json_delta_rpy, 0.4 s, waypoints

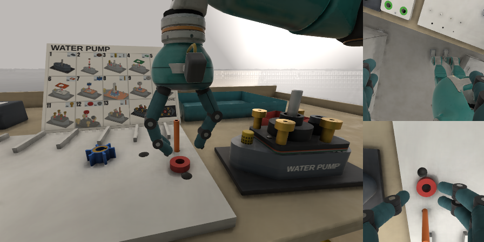R 394 -159 68, -1 0 -100, 29 96 0, 39, tips 0 -28 145, 12 28 146, -12 28 146. L 344 275 398, 0 0 -100, 0 -100 0, 126, tips 0 75 145, 12 -74 147, -12 -74 147. Base. Head -29 18. Camera 190 -45 182, 83 -45 -31, -48 -88 0

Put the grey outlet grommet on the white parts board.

{"right": {"position": {"x": -19.1, "y": -51.6, "z": 71.1}, "rotation": {"roll": 0.1, "pitch": -0.1, "yaw": -0.9}, "grip": 0.27, "thumb": {"thumb_x": 0.0, "thumb_y": 2.4, "thumb_z": 1.0}, "index": {"index_x": 0.0, "index_y": -1.1, "index_z": 0.0}, "middle": {"middle_x": 0.0, "middle_y": -2.3, "middle_z": 1.0}}, "left": {"position": {"x": -0.1, "y": 0.0, "z": 0.0}}, "base": {"forward": -0.1, "left": 0.0, "turn_left": 0.0}, "head": {"pan": 0.2, "tilt": -0.1}}
